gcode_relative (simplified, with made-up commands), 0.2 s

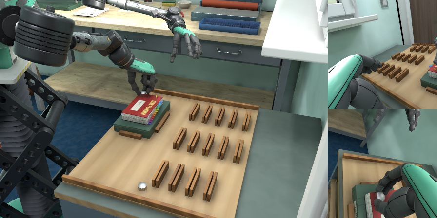R 424 -31 85, 2 1 -100, 86 51 3, 13, tips 15 34 123, 24 60 124, 6 64 124, -11 43 56, -22 42 51. L 573 128 137, -14 -61 -78, -55 71 -45, 96, tips 15 12 123, 21 -106 124, 4 -106 125, -13 -107 122, -28 -104 102. Base. Camera 446 -974 580, 5 86 -52, 100 -6 0

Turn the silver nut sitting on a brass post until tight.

T1 G91 G1 X0.3 Y0.5 Z0.0 A0.0 B-0.2 C-22.3 S0.0
T1 M100 (thumb) 0.2 2.3 -1.3
T1 M100 (index) 0.0 -1.8 -1.0
T1 M100 (middle) 0.1 -1.0 -1.0
